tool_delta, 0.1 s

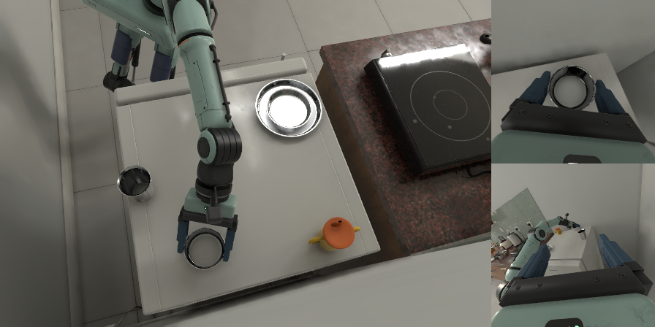R -519 448 690, 58 7 -81, -81 20 -56, 94. L -37 697 92, -12 68 -72, -99 0 17, 83. Camera 768, 6 92 38, 100 -7 0

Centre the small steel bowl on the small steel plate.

R500500500 L481482445507500493490
